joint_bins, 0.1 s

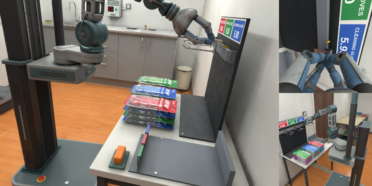R joints 23 -2 -4 124 -12 -1 37, 713 -171 406, 87 -9 -48, 27 -73 63, 0, tips 0 -12 157, 7 0 156, 0 6 156, -11 0 158. Torso joints 574. Base. Camera 525 -979 489, -8 92 -38, 99 11 7

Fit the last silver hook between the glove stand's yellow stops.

127 128 127 128 129 129 129 0 128 128 128 128 128 128 128 128 128 128 128 128 128 128 128 128
